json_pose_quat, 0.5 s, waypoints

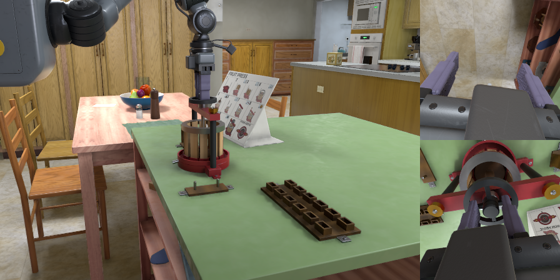R 34 -568 220, 0 0 -100, 99 16 0, 37. L 387 63 297, 0 0 -100, 0 -100 0, 94. Base. Camera -1043 -420 380, 95 -15 -27, -16 -99 0
{"right": {"position": [0.034, -0.568, 0.220], "rotation": [0.001, 0.650, 0.760, -0.001], "gripper": 0.037}, "left": {"position": [0.387, 0.063, 0.297], "rotation": [0.000, -1.000, 0.000, 0.000], "gripper": 0.094}, "base": [0.000, 0.000, 0.000]}

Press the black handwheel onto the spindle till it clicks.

{"right": {"position": [0.032, -0.576, 0.245], "rotation": [0.000, 0.647, 0.762, -0.003], "gripper": 0.077}, "left": {"position": [0.387, 0.063, 0.298]}, "base": [-0.001, 0.000, 0.000]}
